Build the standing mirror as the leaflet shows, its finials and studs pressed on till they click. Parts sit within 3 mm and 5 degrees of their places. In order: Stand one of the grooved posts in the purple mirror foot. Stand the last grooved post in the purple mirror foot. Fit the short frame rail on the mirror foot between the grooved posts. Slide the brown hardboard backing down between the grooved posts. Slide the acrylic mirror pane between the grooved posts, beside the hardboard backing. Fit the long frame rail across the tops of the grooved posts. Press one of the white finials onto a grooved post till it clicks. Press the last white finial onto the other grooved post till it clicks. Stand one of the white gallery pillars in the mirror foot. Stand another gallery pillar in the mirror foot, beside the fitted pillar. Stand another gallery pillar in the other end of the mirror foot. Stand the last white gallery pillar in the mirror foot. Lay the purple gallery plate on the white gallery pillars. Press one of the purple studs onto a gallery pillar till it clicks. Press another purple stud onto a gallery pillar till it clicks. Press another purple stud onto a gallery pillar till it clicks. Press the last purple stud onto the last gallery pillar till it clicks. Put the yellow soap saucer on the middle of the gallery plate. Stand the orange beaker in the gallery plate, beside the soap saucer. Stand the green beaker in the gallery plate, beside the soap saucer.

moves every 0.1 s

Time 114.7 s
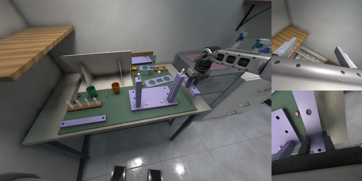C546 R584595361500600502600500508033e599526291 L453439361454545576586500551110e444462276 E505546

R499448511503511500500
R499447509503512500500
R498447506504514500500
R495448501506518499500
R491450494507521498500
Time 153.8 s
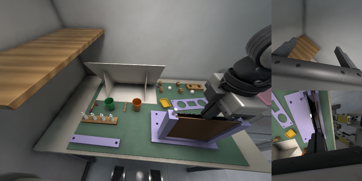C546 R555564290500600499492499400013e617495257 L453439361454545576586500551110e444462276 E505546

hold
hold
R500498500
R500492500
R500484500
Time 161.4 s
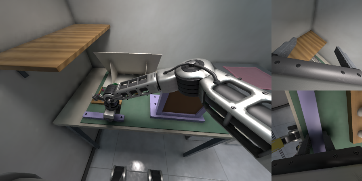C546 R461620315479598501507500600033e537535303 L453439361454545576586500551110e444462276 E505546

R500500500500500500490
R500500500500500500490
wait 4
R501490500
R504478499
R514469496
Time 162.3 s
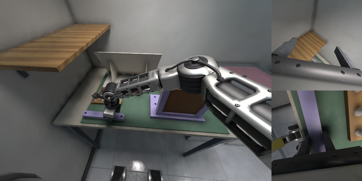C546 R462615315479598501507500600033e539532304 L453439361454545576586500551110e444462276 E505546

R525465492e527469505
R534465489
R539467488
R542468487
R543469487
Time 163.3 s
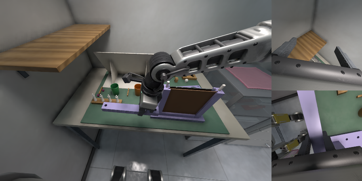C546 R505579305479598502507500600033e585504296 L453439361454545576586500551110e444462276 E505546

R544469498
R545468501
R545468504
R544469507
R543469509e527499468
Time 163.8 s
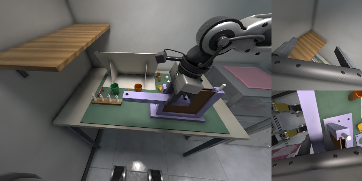C546 R529562306479598502507500600033e607502278 L453439361454545576586500551110e444462276 E505546

R543469512500501500500e522499470
R544469514e518502474
R544471515e515504478
R544473516e511503482
R542480516e508504487
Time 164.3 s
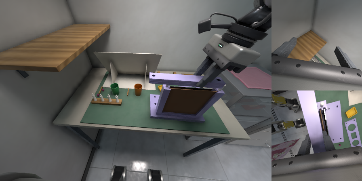C546 R552546314479598502508500600033e617503265 L453439361454545576586500551110e444462276 E505546

R539490514e507505489
R531504511
R522515508
R513520505
R505518502
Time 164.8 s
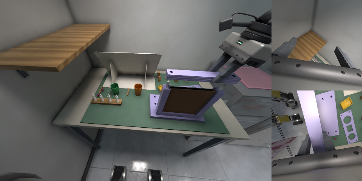C546 R567549319479598502508500600033e620507261 L453439361454545576586500551110e444462276 E505546

R501511501
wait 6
R500499500
hold
hold
hold
R500500501
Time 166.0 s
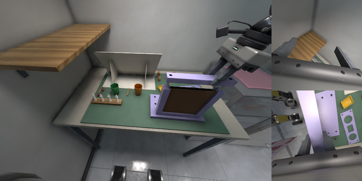C546 R567551320479598502508500600033e621508261 L453439361454545576586500551110e444462276 E505546

R500502501500499500500
R500504500
R500506500
R500507500
R500509500
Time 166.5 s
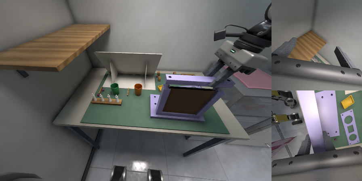C546 R567554320479598502507500600033e621509261 L453439361454545576586500551110e444462276 E505546

R500512499
R500513499
R500512500
R500511500
R500506500
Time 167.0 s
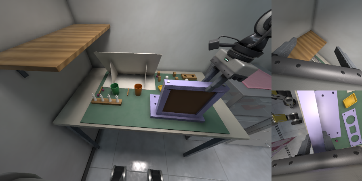C546 R567560320479598502507500600033e621511261 L453439361454545576586500551110e444462276 E505546

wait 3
R500501500
hold
hold
R500502500500500500515
hold
hold
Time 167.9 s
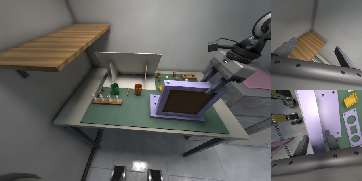C546 R567561320479598501507500600048e621512261 L453439361454545576586500551110e444462276 E505546

hold
R501494500
R504484500
R507479502
R509479505
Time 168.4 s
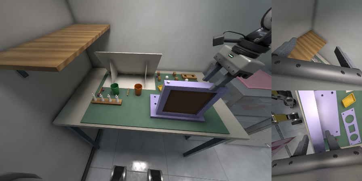C546 R569556320479598502507500600048e621510260 L453439361454545576586500551110e444462276 E505546

R514486514e496492505
R522494525
R529500533
R532504537
R531507538
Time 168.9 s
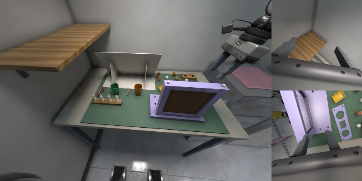C546 R582553334479598501507500600048e618509266 L453439361454545576586500551110e444462276 E505546

R529512535
R525519531
R521527526
R517536520
R512543515e494515511
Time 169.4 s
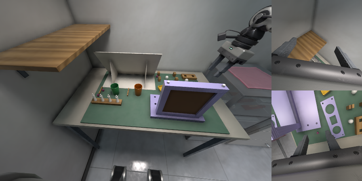C546 R594565350479598501507501600048e612513277 L453439361454545576586500551110e444462276 E505546

R508548510e495515510
R505551505
R502550502
R500546501
R500538500
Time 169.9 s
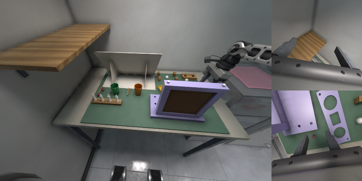C546 R596591353479598501507500600048e609523282 L453439361454545576586500551110e444462276 E505546

R500527500
R500515500
hold
hold
hold
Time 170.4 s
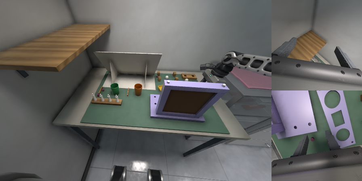C546 R597599353479598502507500600048e609527282 L453439361454545576586500551110e444462276 E505546

R500500500
B502500500
B509500500
B523500500
B538500500
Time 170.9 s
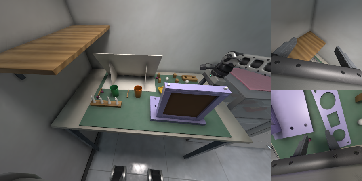C546 R597599353479598502507499600048e609527281 L453439360454545577586500551110e444462275 E505546

B549500500
B553500500
B551500500
B543500500
B530500500
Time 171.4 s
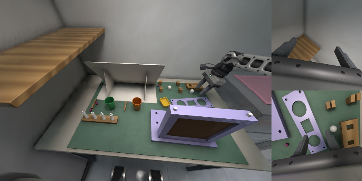C546 R596600353479598501507500600048e609527280 L453439361454546576586500551110e444462274 E505546

B513500500
hold
hold
hold
hold
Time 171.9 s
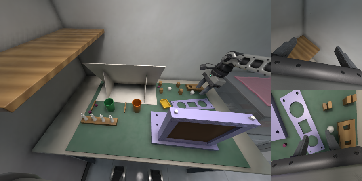C546 R596599353479598502507500600048e609527282 L453439360454545576586500551110e444462276 E505546

hold
hold
hold
hold
R500499500 L500499500
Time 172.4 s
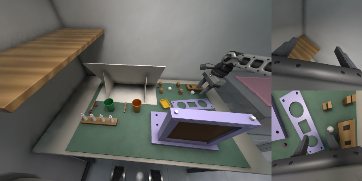C546 R596599353479598502507500600048e609527282 L453439361454545576586500551110e444462276 E505546

R500493500e500493500 L500493500e500493500
R500484500e500484500 L500485500e499484500
R500478500e500479500 L500478500e502479500
R500475500e501477499 L500474500e507480501
R500476500e500478499 L501475500e506480501
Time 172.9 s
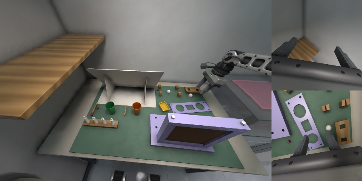C546 R597598353479598502507500600048e609527282 L453438361454545576586500551110e446462277 E505546

R500479500e500479500 L501479500e501479500
R500484500e499481501 L499484500e493479499
R500492500e499488501 L499492500e490485499
hold
hold
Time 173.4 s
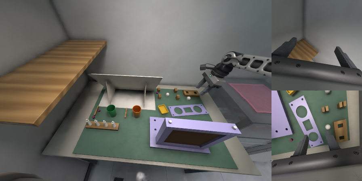C546 R597600353479598502507500600048e609527282 L453439361454545576586500551110e444462276 E505546

hold
hold
R500504502500507500500
R501511505500514501500
R502518507500521501500
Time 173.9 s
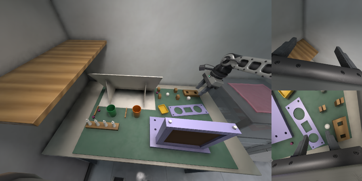C546 R597603354479598505522500598048e609528283 L453439360454545576586500551110e444462276 E505546

R502521509501526501496
R503523510501530501500
R504525510501531501500
R504526510501532501500
R503525510501531501500
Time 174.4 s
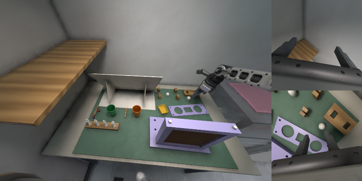C546 R598616360483597517572500570044e607534284 L453439360454545576586500551110e444462276 E505546

R503522510501529501500
R503520508501526501500
R503515506501519500500
R502510504501512500500
R501504502501507500500
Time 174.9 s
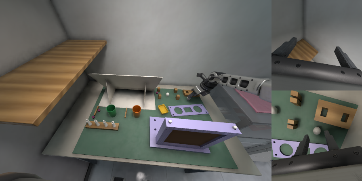C546 R600625363490597524592500539044e604539286 L453439360454545576586500551110e444462276 E505546

hold
hold
hold
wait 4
R499511503
R498522506
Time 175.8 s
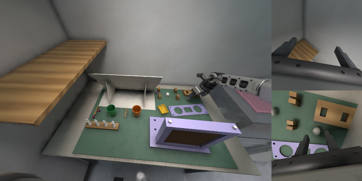C546 R600626364490597524592500538044e602540287 L453439360454545576586500551110e444462276 E505546

R497524506
R498518505
R499509502
hold
R500500500
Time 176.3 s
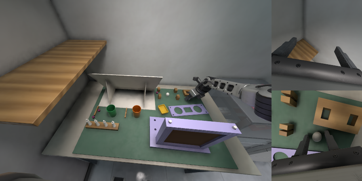C546 R599634366490597524592500538044e596547289 L453439360454545576586500551110e444462276 E505546

R500500500500500500460
R500500500500500500460
R500500500500500500464
hold
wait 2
R499490499500497500500
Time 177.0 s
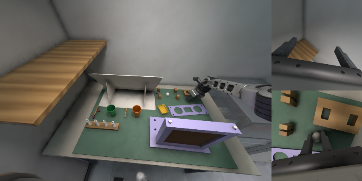C546 R599634366490597524592500538024e596547289 L453439360454545576586500551110e444462276 E505546

R499479497500492500500
R497470488500484500500
R494466478500476500500e529471482
R492464470500471500500
R490466465499469501500
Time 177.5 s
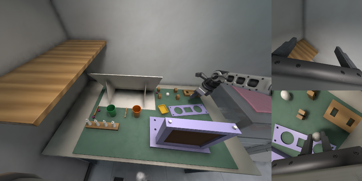C546 R596618357483596520574499567024e609534281 L453439360454545576586500551110e444462276 E505546

R489468462499469501500
R489468462499468500500
R490468461499468500500
R490468461500468500500
R490469461500468500500
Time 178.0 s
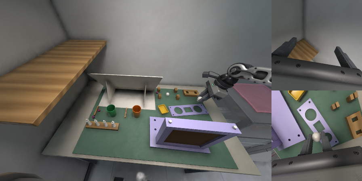C546 R591601336475597507523499597024e621525265 L453439361454545576586500551110e444462276 E505546

R491469461499469500500
R491468461499469501500
R491468460499468501500e507491478
R491469460499468500500
R492469461499468500500
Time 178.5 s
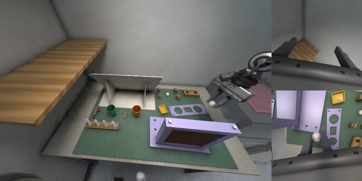C546 R586584314476597492465499594024e626521252 L453439360454545576586500551110e444462276 E505546

R492468461499468500500
R492468461499468500500
R492470461499469500500
R492472462499470500500
R493478465499473500500
